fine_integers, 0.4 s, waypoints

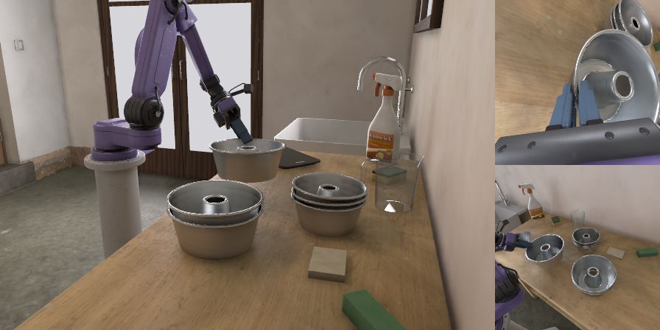R 352 126 138, 63 -34 -70, 22 -79 57, 11. Camera 665 -998 417, -26 92 -29, 96 27 0
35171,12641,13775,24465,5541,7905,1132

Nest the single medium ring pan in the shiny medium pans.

39177,1372,24291,24570,1760,6789,20
